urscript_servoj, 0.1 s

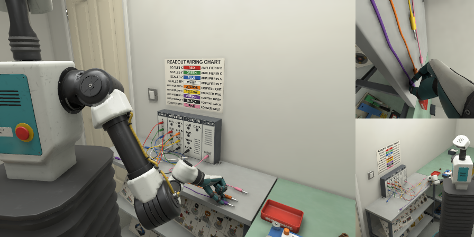R joints -22 29 95 -31 -67 41, 258 -538 14, -32 -60 -73, 87 -50 3, 0, tips 14 36 124, 17 59 127, 6 44 70, -10 40 61, -21 40 55. Torso joints 421. Base. Camera -527 -467 595, 95 14 -28, 14 -99 -2
servoj([-0.3922, 0.5130, 1.6582, -0.5435, -1.1619, 0.7160])
rq_move(254)
set_thumb([0.014, 0.036, 0.124])
set_index([0.017, 0.059, 0.127])
set_middle([0.006, 0.044, 0.070])
set_ring([-0.010, 0.040, 0.061])
set_little([-0.021, 0.040, 0.055])
set_torso([0.421])
set_base([0.000, 0.000, 0.0000])

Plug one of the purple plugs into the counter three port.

servoj([-0.4019, 0.5423, 1.7254, -0.4991, -1.1984, 0.6700])
rq_move(255)
set_thumb([0.017, 0.054, 0.118])
set_index([0.019, 0.037, 0.119])
set_middle([0.006, 0.044, 0.067])
set_ring([-0.010, 0.041, 0.058])
set_little([-0.020, 0.040, 0.054])
